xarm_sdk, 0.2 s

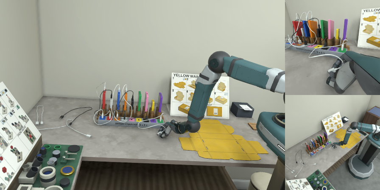R 463 -439 0, 66 -4 -75, -1 -100 4, 0, tips 18 37 106, 19 56 108, 7 45 63. Base. Camera 695 742 707, -9 -93 -37, -99 6 10
arm.set_servo_cartesian([463.4, -439.4, -0.3, 176.8, -40.9, 1.2])
arm.set_gripper_position(0)
arm.move_thumb(18.2, 37.2, 105.7)
arm.move_index(18.6, 56.0, 107.6)
arm.move_middle(6.5, 45.2, 63.1)
base.move(0.0, 0.0, 0.0)

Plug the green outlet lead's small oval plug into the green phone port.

arm.set_servo_cartesian([462.6, -439.2, -0.7, 176.7, -39.3, 2.4])
arm.move_thumb(18.7, 44.0, 102.1)
arm.move_index(19.9, 49.2, 103.7)
arm.move_middle(6.5, 45.3, 63.2)
base.move(0.1, 0.0, 0.0)
